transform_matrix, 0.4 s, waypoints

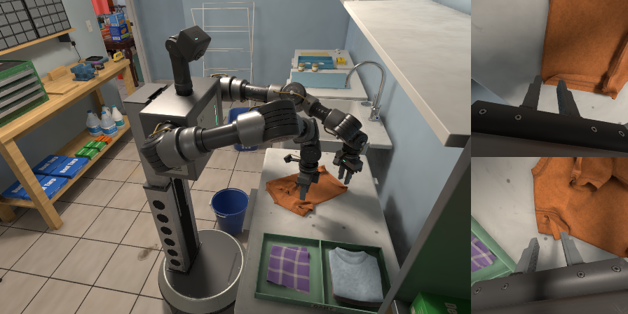R 521 -50 948, -1 0 -100, 20 98 0, 38. L 680 106 920, -1 0 -100, -62 79 1, 27. Base. Camera 498 -886 1713, -23 78 -58, 97 26 -4
right matrix: -0.980 0.201 -0.005 0.521 0.201 0.980 0.002 -0.050 0.006 0.001 -1.000 0.948; gripper: 0.038
left matrix: -0.788 -0.615 -0.005 0.680 -0.615 0.788 0.004 0.106 0.002 0.006 -1.000 0.920; gripper: 0.027
base: 0.000 0.000 0.000

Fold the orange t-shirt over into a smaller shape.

right matrix: -0.995 0.100 -0.006 0.523 0.100 0.995 0.002 -0.052 0.006 0.001 -1.000 0.944; gripper: 0.035
left matrix: -0.790 -0.613 -0.004 0.683 -0.613 0.790 -0.004 0.102 0.006 -0.001 -1.000 0.916
base: 0.000 0.000 -0.001
